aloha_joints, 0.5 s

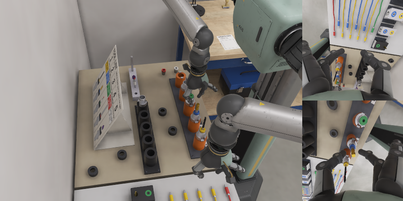R joints 102 4 -109 122 -68 4 7, 318 22 1071, -6 -2 -100, -95 -32 6, 30, tips 0 -26 145, 23 95 136, 0 22 146, -23 97 133. L joints 121 74 -122 120 -84 7 -46, 413 398 1133, -1 -1 -100, 100 0 -1, 40, tips 0 30 145, 23 -102 129, 0 -28 146, -23 -103 129. Torso joints 906. Base. Camera 706 761 1951, -17 -65 -74, -97 24 1
[2.119, 1.290, -2.133, 2.102, -1.470, 0.118, -0.795, 0.32, 0.000, 0.030, 0.145, 0.023, -0.102, 0.129, 0.000, -0.028, 0.146, -0.023, -0.103, 0.129, 1.778, 0.063, -1.896, 2.121, -1.187, 0.078, 0.131, 0.24, 0.000, -0.026, 0.145, 0.023, 0.095, 0.136, 0.000, 0.022, 0.146, -0.023, 0.097, 0.133, 0.906, 0.000, 0.000, 0.000]

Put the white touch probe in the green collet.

[2.120, 1.293, -2.133, 2.103, -1.471, 0.117, -0.798, 0.32, 0.000, 0.029, 0.145, 0.023, -0.102, 0.129, 0.000, -0.029, 0.146, -0.023, -0.103, 0.129, 1.748, 0.377, -2.012, 2.092, -1.155, 0.032, 0.052, 0.24, 0.000, -0.025, 0.145, 0.023, 0.102, 0.129, 0.000, 0.023, 0.146, -0.023, 0.102, 0.129, 0.906, 0.000, 0.000, 0.000]
